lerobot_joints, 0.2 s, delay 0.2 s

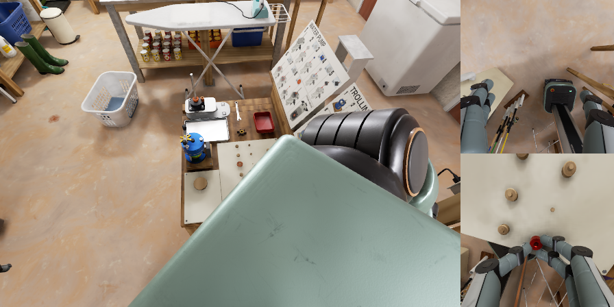R joints -40 26 107 22 -66 120, 185 -350 847, 0 0 -100, -37 -93 0, 8, tips 0 -17 145, 12 12 147, -12 5 146. L joints 30 15 84 14 -114 88, 552 336 1086, 0 0 -100, 0 -100 0, 126, tips 0 75 145, 12 -74 147, -12 -74 147. Torso joints 926. Base. Head -50 57. Camera 98 -54 1674, 35 -42 -84, -76 -64 0
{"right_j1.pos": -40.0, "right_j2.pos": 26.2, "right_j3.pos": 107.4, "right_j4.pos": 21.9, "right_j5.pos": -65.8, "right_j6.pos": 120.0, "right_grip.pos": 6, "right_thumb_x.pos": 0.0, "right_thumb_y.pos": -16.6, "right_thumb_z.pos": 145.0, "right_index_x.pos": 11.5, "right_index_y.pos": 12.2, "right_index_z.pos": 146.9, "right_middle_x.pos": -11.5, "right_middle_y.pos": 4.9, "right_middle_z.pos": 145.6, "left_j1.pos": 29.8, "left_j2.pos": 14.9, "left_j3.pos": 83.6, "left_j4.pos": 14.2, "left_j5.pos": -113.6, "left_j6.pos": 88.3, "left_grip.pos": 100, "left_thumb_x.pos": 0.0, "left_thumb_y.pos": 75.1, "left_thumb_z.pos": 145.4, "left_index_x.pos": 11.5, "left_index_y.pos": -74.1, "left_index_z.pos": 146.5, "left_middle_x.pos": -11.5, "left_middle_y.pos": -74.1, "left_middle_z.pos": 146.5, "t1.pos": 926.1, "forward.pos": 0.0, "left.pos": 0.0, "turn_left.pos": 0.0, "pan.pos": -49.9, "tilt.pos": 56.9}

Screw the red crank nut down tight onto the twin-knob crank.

{"right_j1.pos": -41.0, "right_j2.pos": 28.4, "right_j3.pos": 110.7, "right_j4.pos": 22.9, "right_j5.pos": -67.6, "right_j6.pos": 122.1, "right_grip.pos": 0, "right_thumb_x.pos": 0.0, "right_thumb_y.pos": -11.4, "right_thumb_z.pos": 143.5, "right_index_x.pos": 11.5, "right_index_y.pos": 5.8, "right_index_z.pos": 143.8, "right_middle_x.pos": -11.5, "right_middle_y.pos": 2.5, "right_middle_z.pos": 144.1, "left_j1.pos": 29.8, "left_j2.pos": 14.9, "left_j3.pos": 83.6, "left_j4.pos": 14.2, "left_j5.pos": -113.6, "left_j6.pos": 88.3, "left_grip.pos": 100, "left_thumb_x.pos": 0.0, "left_thumb_y.pos": 75.2, "left_thumb_z.pos": 145.4, "left_index_x.pos": 11.5, "left_index_y.pos": -74.1, "left_index_z.pos": 146.5, "left_middle_x.pos": -11.5, "left_middle_y.pos": -74.1, "left_middle_z.pos": 146.5, "t1.pos": 926.1, "forward.pos": 0.1, "left.pos": 0.1, "turn_left.pos": 0.0, "pan.pos": -49.9, "tilt.pos": 56.9}
